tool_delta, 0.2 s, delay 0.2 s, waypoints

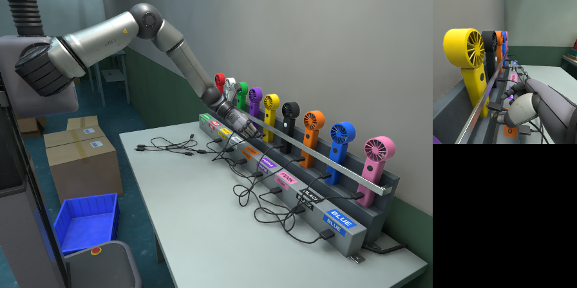R 139 344 804, 73 66 16, 21 1 -98, 17, tips 13 19 105, 13 60 106, 5 37 62, -8 34 55. Base. Camera 1269, 0 43 90, 100 -1 0

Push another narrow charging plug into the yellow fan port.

R495500497484507513500t500500500i500500500m500500500r500500500 B500500500
